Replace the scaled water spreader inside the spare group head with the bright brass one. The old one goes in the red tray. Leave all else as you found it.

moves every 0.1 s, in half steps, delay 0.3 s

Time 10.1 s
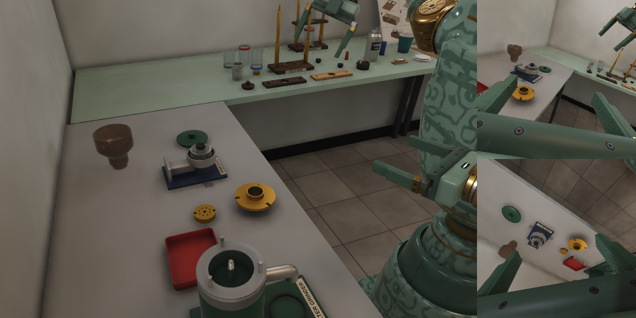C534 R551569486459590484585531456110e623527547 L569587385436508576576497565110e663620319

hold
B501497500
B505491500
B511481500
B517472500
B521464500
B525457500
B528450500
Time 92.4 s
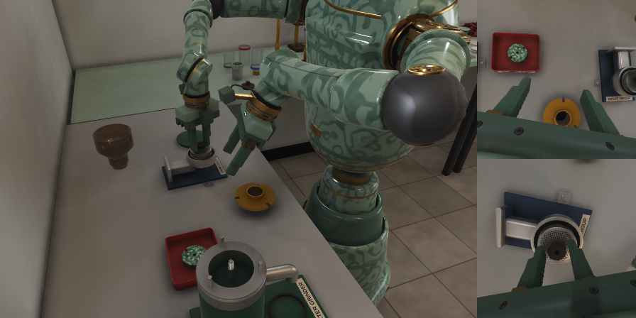C534 R474628456500600499565501576033e478548524 L493606406450587494489500599074e556545348

R500500500503392500500
R500498500503390500500
R501498502500396500486
R501498502500432500500
R502498499500478500500
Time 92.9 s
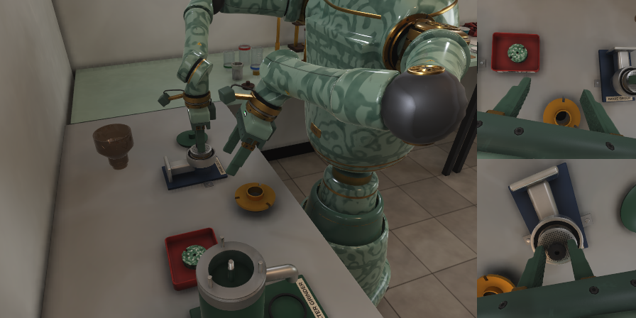C534 R474628456500600499468501595033e478544523 L493606406450587494489500599074e556545348

R502500499500538500500
R500500500500586500493
R500500500500608500504
R502500499498610501500
R502500499497612500500
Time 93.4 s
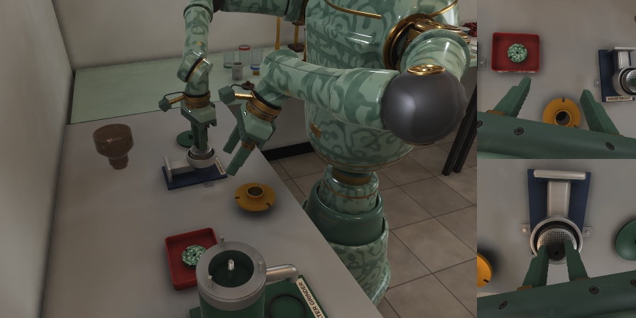C534 R474628456500600499450501587024e479543522 L493606406450587494489500599074e556545348

R502500499497612500500e497522510
R502500499497610500500
R502500499497610500500
R502500499498610501500
R502500499498612501500
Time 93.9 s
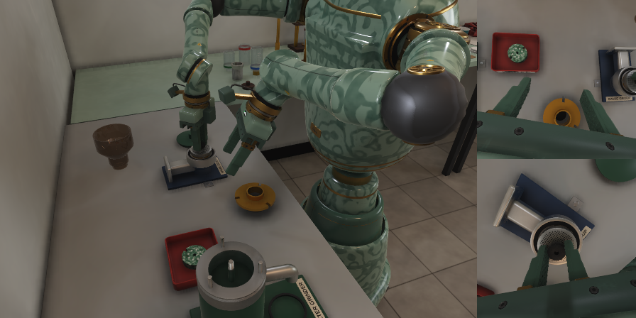C534 R474628456500600499550500587024e478546524 L493606406450587494489500599074e556545348

R502500499497610502500
R500500497497610502500
R499500498498612501500
R499500498498612501500
R499500498498612501500
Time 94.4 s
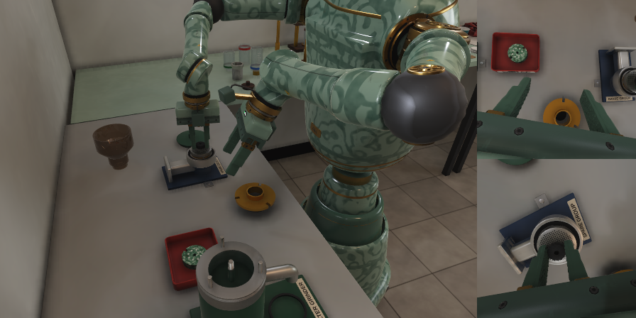C534 R474628456501600499599500512024e478551525 L493606406450587494489500599074e556545348

R499500498498610501500
R499500498498610501500
R499500498498610501500
R499500498498610501500
R499500498498612501500
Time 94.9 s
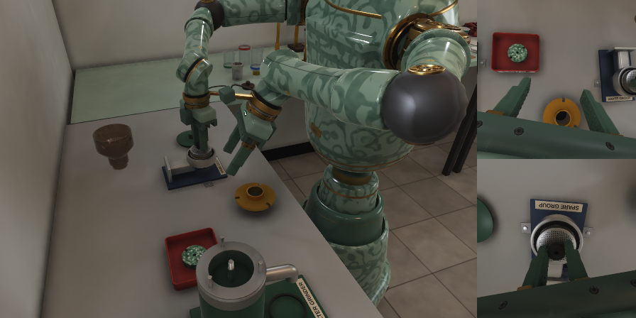C534 R474628456501600499560499420024e478556527 L493606406450587494489500599074e556545348

R499500498500612503500
R499500498500610503500
R500500500498610501500
R500500500498610501500
R500500500498612501500
